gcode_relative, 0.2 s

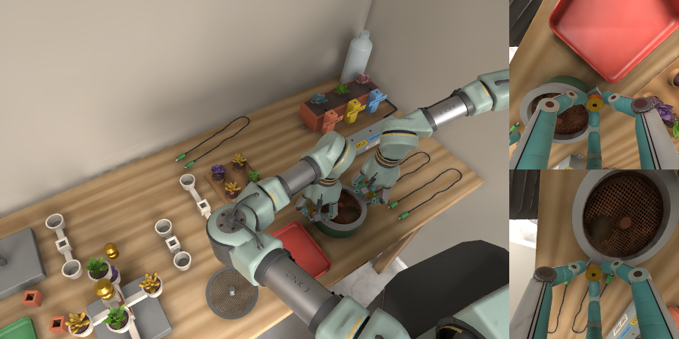R 461 -80 78, 0 0 -100, 100 -6 0, 27, tips 0 -22 146, 18 11 147, -18 11 147. L 472 86 79, 0 0 -100, 15 99 0, 27, tips 0 21 147, 18 -11 147, -19 -11 147. Base. Camera 94 461 918, 54 -27 -80, -41 -91 3

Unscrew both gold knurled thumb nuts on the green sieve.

T1 G91 G1 X-0.2 Y-0.1 Z0.0 A0.0 B0.0 C-22.0 S29.7
T1 M100 (index) 2.2 0.3 -0.1
T2 G91 G1 X0.7 Y0.2 Z0.2 A0.0 B0.1 C-21.4 S30.3
T2 M100 (thumb) 0.0 0.9 -0.9
T2 M100 (index) 1.2 -0.3 -0.1
